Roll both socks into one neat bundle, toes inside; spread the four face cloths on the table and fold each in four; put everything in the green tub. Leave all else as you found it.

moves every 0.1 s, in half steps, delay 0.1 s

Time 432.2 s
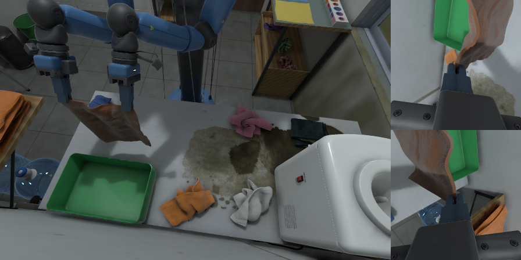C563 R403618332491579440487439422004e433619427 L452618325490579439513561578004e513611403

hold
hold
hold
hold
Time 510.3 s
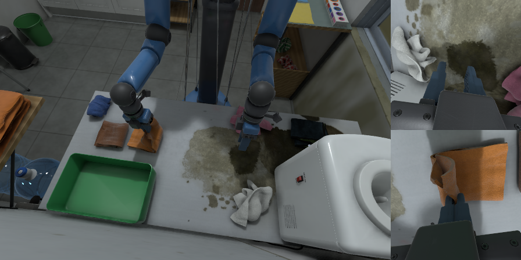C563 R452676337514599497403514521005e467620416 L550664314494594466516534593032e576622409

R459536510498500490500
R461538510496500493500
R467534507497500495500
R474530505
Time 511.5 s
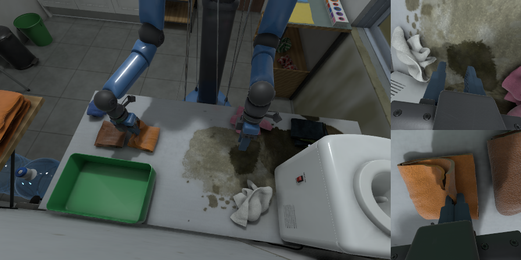C563 R437691341521598495405522521005e461619414 L550664314494594466516534593032e576622409

R488506502
R486498503
R486494503
R488488502
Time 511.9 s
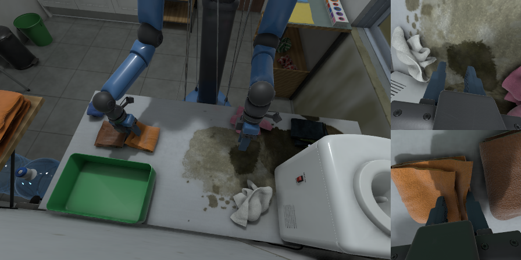C563 R435692341522598495405522521036e459618413 L550664314494594466516534593032e576622409

R492484502
R496476503
R500466502
R500456500
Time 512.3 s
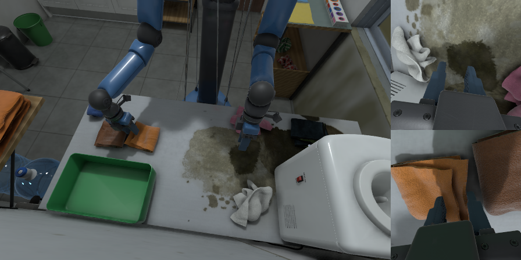C563 R433688342522598495405522521036e459618414 L550664314494594466516534593032e576622409

R500452500
R500468500
hold
hold
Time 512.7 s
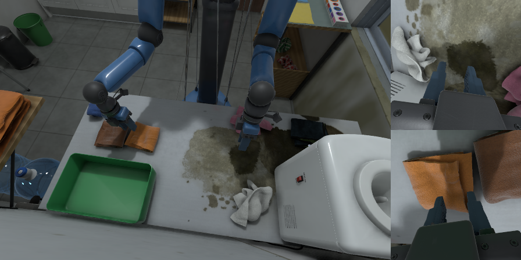C563 R433680342521598495405522521036e460619414 L550664314494594466516534593032e576622409

hold
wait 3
R500500498
hold
hold
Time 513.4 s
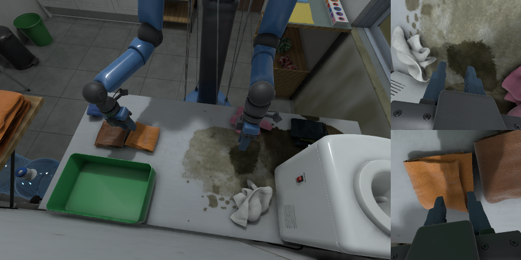C563 R433680341522598495405522521036e460619414 L550664314494594466516534593032e576622409

hold
R511496504500492502494 L504500511502500500496
R522492508499484504500 L507502523506500499500
R533490512498476509500 L511506536508500498500
R542488514498470511500 L514508548510500498500
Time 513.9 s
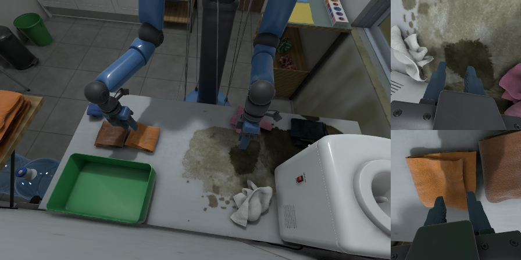C563 R436679342520598496403520513036e462620416 L551665317495595469516532594032e577623411

R545486513498466511500 L515508554510498498500
R545488513496464511500 L514506552510498500500
R545488513496466511500 L514508552510500500500
R545486511498466511500 L514508552510500498500
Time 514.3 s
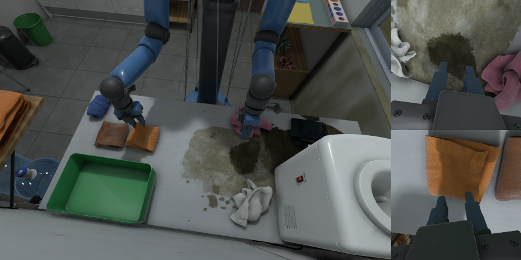C563 R445676345513599497401512491030e467621421 L554666327496597475515525596028e579623417

R545486511498466511500 L514508552512500498500
R545488513498466511500 L514508552512500498500
R547490513498466511500 L514508552510500498500
R550490515498466509500 L514508552510500498500
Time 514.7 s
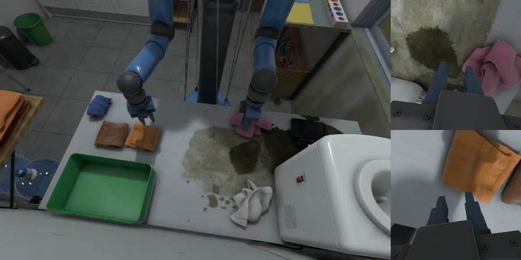C563 R456673348503600498407502462030e472623427 L557668340497599484516517597028e582624426

R552492514497466507500 L514508552512500498500
R554494516499464504500 L514508550512500498500
R556494515498464502500 L512504538508500498500
R556496517498464500500 L510504529506500499500
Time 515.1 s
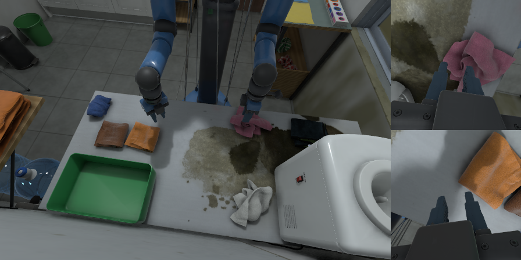C563 R466672350499600497419497441030e474623431 L560670350499600491516510598028e583623431

R558496515498464500500 L505502515
R560498517500464502500
R561498519500464502500
R561498519498464500500
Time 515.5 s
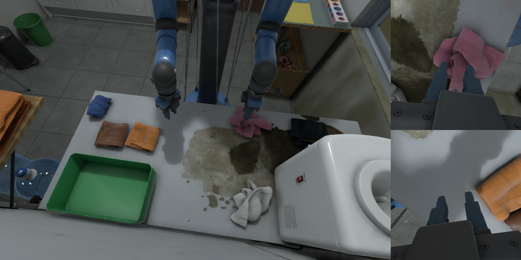C563 R479671354499600495438496421030e475623436 L561670354499600493516507598028e584623434

R560498517498466500500
R561498519500466502500
R561498519500464502500
R558498517498464500500
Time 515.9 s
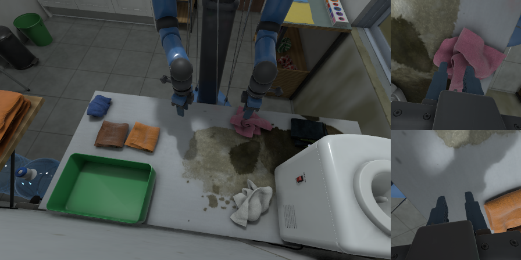C563 R493671358498600494461494408030e475624438 L561670354499600493516507598028e584623434

R547498513498472500500
R534498509500480500500
R517498505
hold
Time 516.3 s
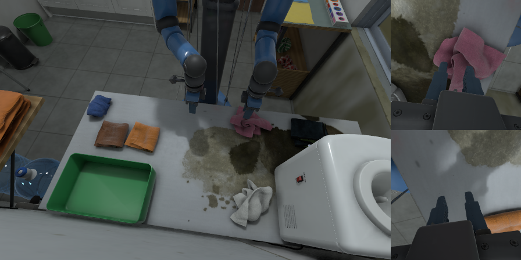C563 R503670361498600493483493402030e475624438 L561670354499600493516507598028e584623434

R500500500
hold
R500500500500498500500
B500507500
B500519500
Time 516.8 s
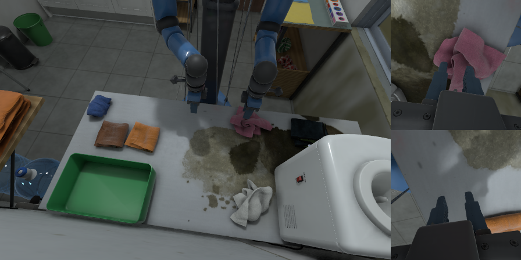C563 R504670361499600493484493402030e475624438 L561670354499600493516507598028e584623434

B500532500
B500541500
B500546500
L506502499500500502500 B500546500
